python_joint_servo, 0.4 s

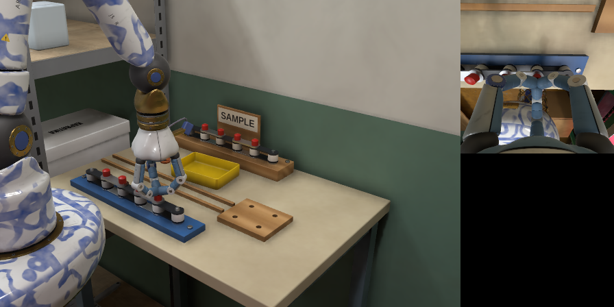R joints -19 13 -31 142 16 27 94, 339 -45 58, 2 1 -100, -50 -87 -2, 0, tips 0 -8 131, 6 4 131, -6 3 131. Torso joints 517. Base. Camera -257 -718 536, 71 58 -40, 63 -77 0
arm.servo_j([-0.335, 0.225, -0.539, 2.476, 0.283, 0.474, 1.646])
arm.gripper.move(0.000)
arm.move_thumb(0.000, -0.008, 0.131)
arm.move_index(0.006, 0.004, 0.131)
arm.move_middle(-0.006, 0.003, 0.131)
torso.move(0.517)
base.move(0.000, 0.000, 0.000)

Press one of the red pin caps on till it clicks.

arm.servo_j([-0.316, 0.253, -0.522, 2.476, 0.321, 0.452, 1.610])
arm.gripper.move(0.013)
arm.move_thumb(0.000, 0.010, 0.119)
arm.move_index(-0.016, -0.009, 0.111)
arm.move_middle(0.016, -0.008, 0.111)
torso.move(0.516)
